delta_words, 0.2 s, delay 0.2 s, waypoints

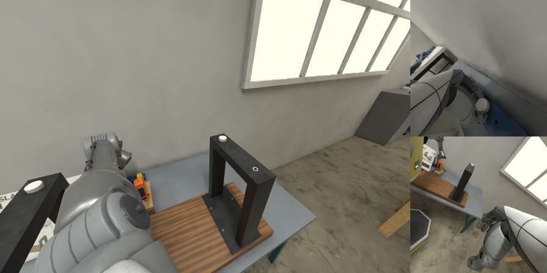R 524 253 -211, 0 100 0, -15 0 99, 68, tips 12 8 134, 24 93 135, 7 93 135, -12 94 131. L -591 710 633, -1 100 -1, 99 1 10, 26, tips 14 -26 134, 26 -68 135, 7 -67 135, -11 -44 70. Base. Head 45 30. Camera 1416, 0 50 87, 100 0 0

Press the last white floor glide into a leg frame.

R left 1 tipaway 0 open 1t500501500i500499500m500501500r500500500 L up 3 tipaway 0 close 15t502476493i498511497m500512495r500500496 B500500500
